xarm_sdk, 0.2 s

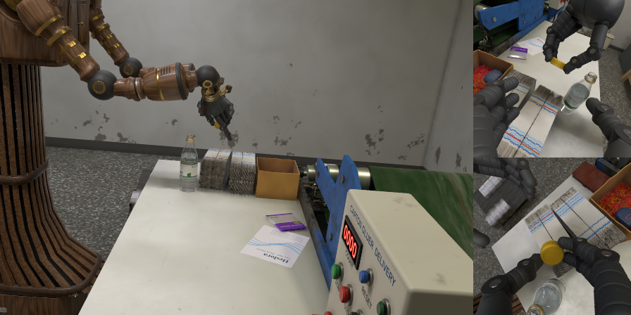R 688 -109 251, 17 55 -82, 80 -56 -21, 23, tips 0 -20 145, 23 17 147, 0 21 147, -23 79 145. L 680 -1 260, 16 -87 -48, -95 -26 16, 91, tips 0 56 145, 23 -52 147, 0 -52 147, -23 -53 147. Camera 728 -1691 662, 3 95 -32, 100 0 8
right.set_servo_cartesian([688.5, -108.5, 251.2, -165.7, -32.4, 47.3])
right.set_gripper_position(157)
right.move_thumb(0.0, -20.2, 144.9)
right.move_index(23.0, 16.5, 146.5)
right.move_middle(0.0, 20.8, 146.9)
right.move_ring(-23.0, 78.6, 144.7)
left.set_servo_cartesian([680.0, -0.8, 259.9, 160.9, -59.7, -57.9])
left.set_gripper_position(610)
left.move_thumb(0.0, 55.8, 145.4)
left.move_index(23.0, -52.4, 146.5)
left.move_middle(0.0, -52.4, 146.8)
left.move_ring(-23.0, -52.8, 146.8)

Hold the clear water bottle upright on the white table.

right.set_servo_cartesian([681.6, -112.9, 255.4, -179.0, -31.5, 76.2])
right.set_gripper_position(56)
right.move_thumb(0.0, -11.9, 142.0)
right.move_index(23.0, 10.6, 144.6)
right.move_middle(0.0, 13.5, 144.9)
right.move_ring(-23.0, 78.0, 145.5)
left.set_servo_cartesian([663.9, -5.8, 250.9, 134.1, -49.0, -28.0])
left.set_gripper_position(586)
left.move_thumb(0.0, 54.4, 145.4)
left.move_index(23.0, -50.5, 146.5)
left.move_middle(0.0, -49.8, 146.8)
left.move_ring(-23.0, -50.5, 146.8)
